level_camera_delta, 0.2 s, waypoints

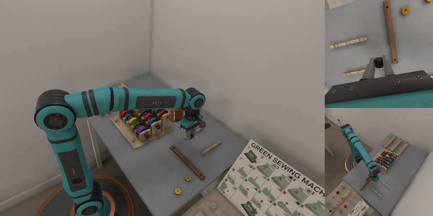R 189 705 692, 8 99 -10, -79 0 -61, 22. Camera 811, 4 61 79, 100 -6 0

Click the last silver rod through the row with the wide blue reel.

R450500570501500501490
